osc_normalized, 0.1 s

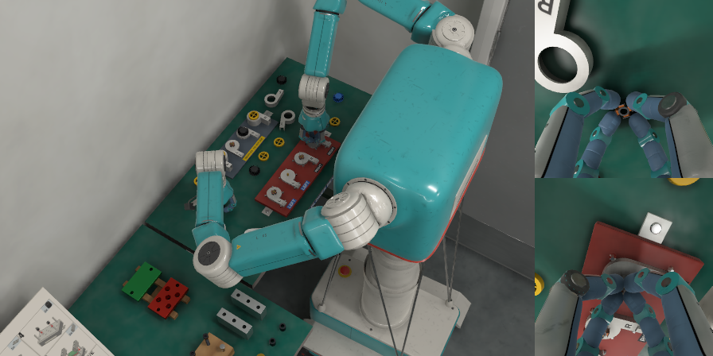R 329 -116 835, 0 0 -100, -88 47 1, 4, tips 0 -9 120, 9 0 121, 0 9 120, -10 0 120. L 451 203 812, 0 -1 -100, 91 42 0, 13, tips 0 12 123, 14 0 123, 0 -14 123, -16 0 123. Base. Camera -232 948 2415, 32 -46 -83, -86 -50 -6

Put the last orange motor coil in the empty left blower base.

[0.001, -0.002, 0.010, 0.000, 0.000, 0.000, 0.32, 0.000, -0.015, 0.002, 0.019, 0.000, 0.002, 0.000, 0.015, 0.001, -0.016, 0.000, 0.001, 0.003, 0.001, -0.004, 0.000, 0.000, 0.000, 0.81, 0.000, 0.014, 0.001, -0.015, 0.000, 0.001, 0.000, 0.000, 0.000, 0.000, 0.000, 0.000, 0.000, 0.000, 0.000]
